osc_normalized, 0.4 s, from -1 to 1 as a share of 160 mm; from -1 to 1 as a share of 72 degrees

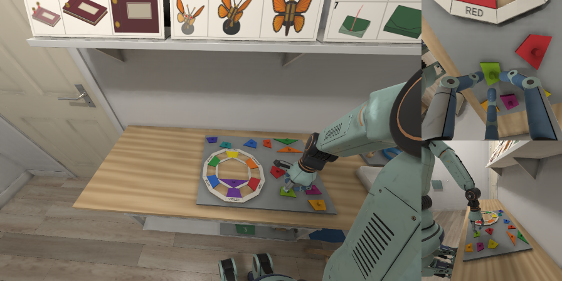R 305 -170 70, 0 0 -100, 48 -88 0, 32, tips 0 -24 146, 21 12 147, -21 12 146. Base. Camera 55 200 660, 68 -9 -72, -13 -99 0

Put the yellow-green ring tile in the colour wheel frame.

[-0.003, -0.005, -0.049, 0.000, 0.000, 0.000, 0.67, 0.000, 0.024, 0.000, -0.025, -0.019, 0.001, 0.026, -0.013, 0.000, 0.000, 0.000, 0.000]
